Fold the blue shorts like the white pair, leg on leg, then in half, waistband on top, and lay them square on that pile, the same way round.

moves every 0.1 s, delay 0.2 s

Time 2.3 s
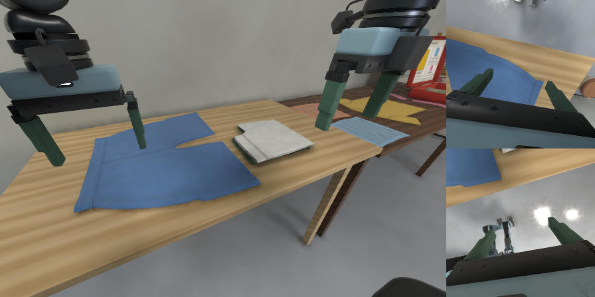C534 R554533317500600500592500539110e615492273 L450542307500600501408501460110e407508246 E477533

hold
hold
hold
hold
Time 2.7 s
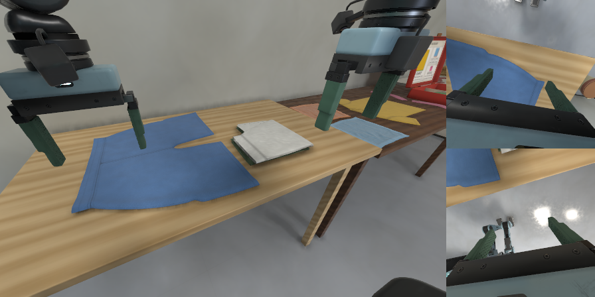C534 R554533317500600500592500539110e616492273 L450542307501600501408501460110e407508246 E477533

hold
hold
E509502
E532509
E561517
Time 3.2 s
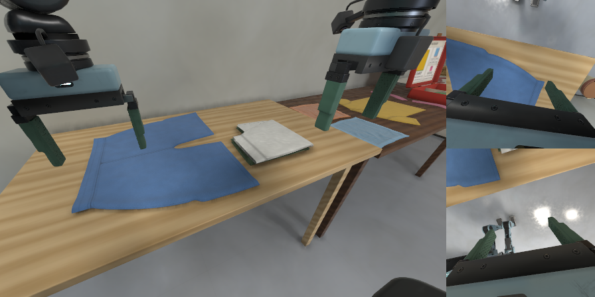C534 R554533317500600500592500539110e616492273 L450542307501600501408501460110e407508246 E477533

E581523
E580523
E558516
hold
